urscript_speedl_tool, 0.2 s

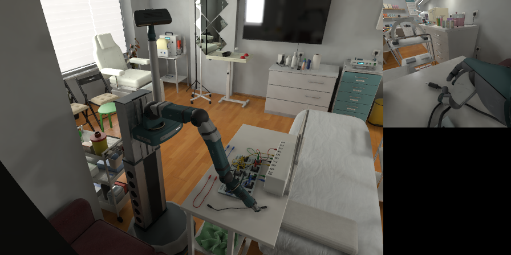R 333 1043 954, 66 74 13, 19 0 -98, 9, tips 18 30 106, 18 64 108, 6 44 74. Base. Camera 1915, -1 49 87, 100 3 0

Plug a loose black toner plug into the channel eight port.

speedl(in_tool([0.045, 0.005, 0.067, 0.05, 0.01, -0.05]), a=5)
rq_move(232)
set_thumb([0.000, 0.000, 0.000])
set_index([0.000, 0.000, 0.000])
set_middle([0.000, 0.000, 0.000])
set_base([0.000, 0.000, 0.00])
